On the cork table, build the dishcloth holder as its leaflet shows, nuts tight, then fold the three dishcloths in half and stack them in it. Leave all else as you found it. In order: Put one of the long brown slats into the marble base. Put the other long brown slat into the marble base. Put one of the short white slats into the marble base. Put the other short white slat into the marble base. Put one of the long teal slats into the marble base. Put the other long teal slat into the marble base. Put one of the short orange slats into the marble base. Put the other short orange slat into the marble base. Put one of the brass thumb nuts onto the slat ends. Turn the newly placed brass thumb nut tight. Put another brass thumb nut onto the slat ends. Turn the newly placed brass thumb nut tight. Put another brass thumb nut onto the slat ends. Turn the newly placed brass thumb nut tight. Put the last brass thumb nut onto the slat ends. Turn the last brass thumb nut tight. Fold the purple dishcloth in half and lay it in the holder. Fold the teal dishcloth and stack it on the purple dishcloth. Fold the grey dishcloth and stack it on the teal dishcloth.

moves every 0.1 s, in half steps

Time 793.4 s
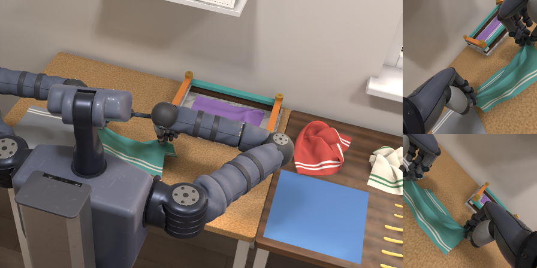C543 R495811573501600503508497600000t515530623i520544623m503543623r488547622l473549609e571771526 L451811587501600504449504414000t516473623i520461621m505460621r488453622l472451610e356763569

R509470505 L509470505
R513472506 L515472507
R517472508 L517472508
R518472507 L517472508e515478507
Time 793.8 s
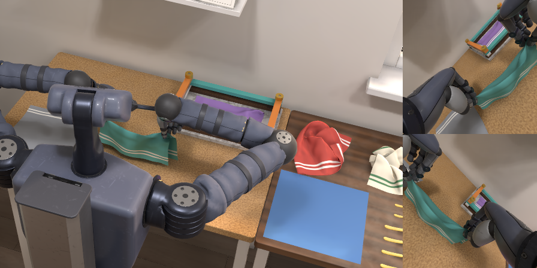C543 R497804574501600503508497600000t515530623i520544623m503543623r488547622l473549609e572768524 L453804588501600504449504414000t516473623i520461621m505460621r488453622l472451610e359760571

R516472505 L517472508
R515472507 L517472508
R517472508 L517472508
R515476507 L515476507
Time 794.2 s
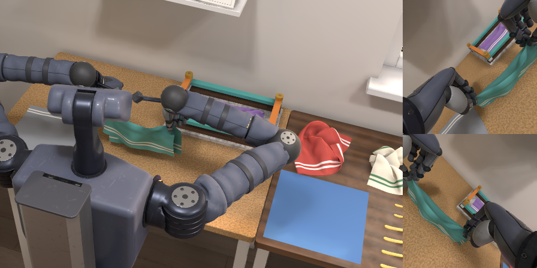C543 R501798576501600503508497600000t515530623i520544623m503543623r488547622l473549609e574765522 L457798590501600504449504414000t516473623i520461621m505460621r488453622l472451610e363756572

R512478504 L512478504
R510482503 L509482502
R506488502 L506488502
L503496502
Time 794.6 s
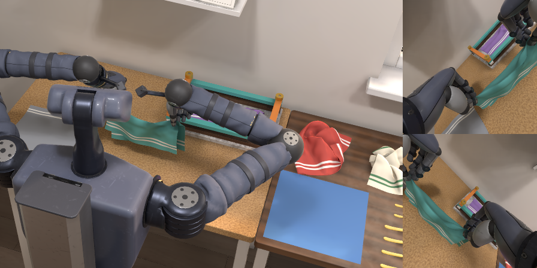C543 R503794577501600503508497600000t515530623i520544623m503543623r488547622l473549609e575763521 L459794591501600504449504414000t516473623i520461621m505460621r488453622l472451610e365754573

R502500501
hold
R500500500
hold
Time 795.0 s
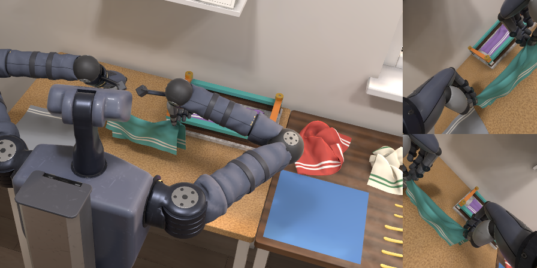C543 R503794577501600503508497600000t515530623i520544623m503543623r488547622l473549609e575763521 L459794591501600504449504414000t516473623i520461621m505460621r488453622l472451610e365754573

hold
hold
hold
hold
